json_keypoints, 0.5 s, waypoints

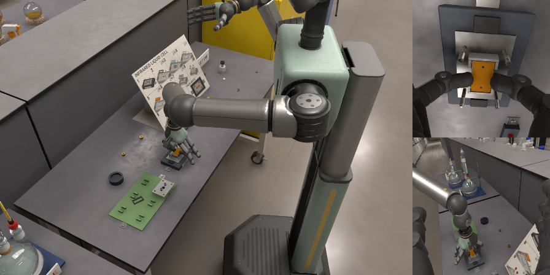R 401 -340 495, 66 74 -7, 74 -67 -5, 126, tips 0 -75 145, 23 74 147, 0 74 147, -23 74 147. L 489 -82 33, -1 -1 -100, 92 -39 -1, 17, tips 0 19 129, 23 -84 142, 0 -16 131, -23 -89 140. Base. Camera 284 1030 1146, 6 -74 -67, -100 -8 0
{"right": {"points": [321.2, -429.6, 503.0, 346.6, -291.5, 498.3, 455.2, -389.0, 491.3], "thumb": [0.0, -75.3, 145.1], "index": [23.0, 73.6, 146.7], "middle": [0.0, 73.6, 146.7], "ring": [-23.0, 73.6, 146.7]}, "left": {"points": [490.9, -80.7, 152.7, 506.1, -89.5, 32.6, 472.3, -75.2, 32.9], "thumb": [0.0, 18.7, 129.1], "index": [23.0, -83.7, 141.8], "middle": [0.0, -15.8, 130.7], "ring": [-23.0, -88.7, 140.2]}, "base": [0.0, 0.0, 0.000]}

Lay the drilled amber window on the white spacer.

{"right": {"points": [321.4, -429.5, 503.1, 346.8, -291.4, 498.3, 455.4, -388.9, 491.4]}, "left": {"points": [490.9, -80.8, 152.6, 508.2, -90.4, 32.4, 470.1, -74.4, 32.7], "thumb": [0.0, 21.5, 128.9], "index": [23.0, -85.8, 140.8], "middle": [0.0, -19.0, 130.7], "ring": [-23.0, -90.2, 139.7]}, "base": [0.1, 0.1, 0.000]}
